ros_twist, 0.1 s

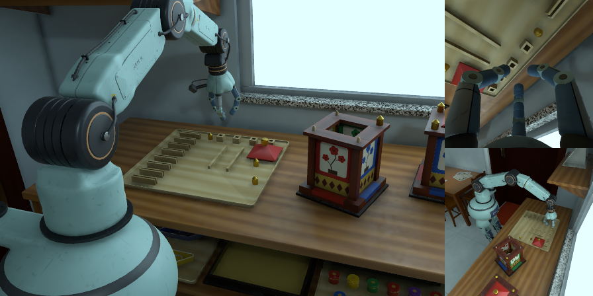R 710 12 119, 15 -2 -99, 98 13 15, 32, tips 0 -24 147, 21 12 147, -21 12 147. Base. Camera -532 -498 660, 82 35 -45, 36 -93 -6

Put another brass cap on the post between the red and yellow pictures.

twist: {linear: {x: 0.053, y: 0.173, z: -0.132}, angular: {x: 0.02, y: 0.02, z: 0.12}}
gripper: {position: 0.032}
thumb: {thumb_x: 0.000, thumb_y: 0.000, thumb_z: 0.000}
index: {index_x: 0.000, index_y: 0.000, index_z: 0.000}
middle: {middle_x: 0.000, middle_y: 0.000, middle_z: 0.000}
cmd_vel: {linear: {x: 0.000, y: 0.000}, angular: {z: 0.00}}
